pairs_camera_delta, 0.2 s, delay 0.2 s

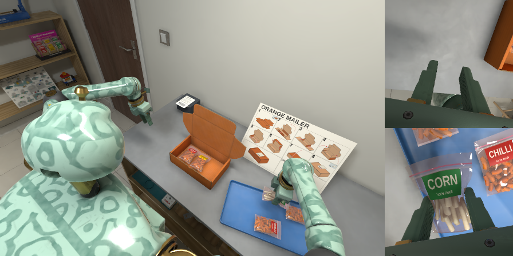R 342 283 774, -3 70 72, -39 65 -65, 41. L -226 -31 951, 21 71 67, 78 29 -56, 30. Base. Camera 1657, 2 -70 -71

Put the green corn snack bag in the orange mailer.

R: position x=-15 y=-8 z=+2 rotation rx=+0.0 ry=-3.9 rz=-3.8 grip=-1 | L: position x=+0 y=+0 z=+0 | base forward=+0 left=+0 turn_left=+0.0
